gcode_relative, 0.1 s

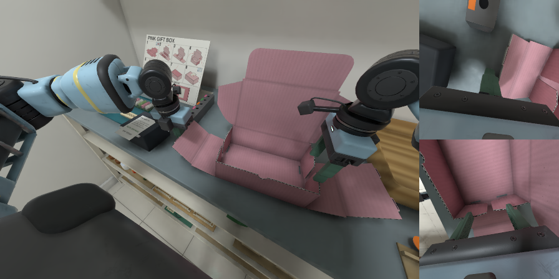R 529 -104 89, 1 0 -100, 100 8 1, 73. L 487 292 44, 14 -7 -99, 9 -99 8, 0. Base. Head 27 43. Camera 214 38 373, 65 34 -68, 46 -89 0

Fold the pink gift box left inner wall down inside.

T1 G91 G1 X0.0 Y0.0 Z0.0 A0.0 B0.0 C0.0 S73.5
T2 G91 G1 X1.2 Y-14.4 Z16.0 A0.0 B0.0 C0.0 S0.4
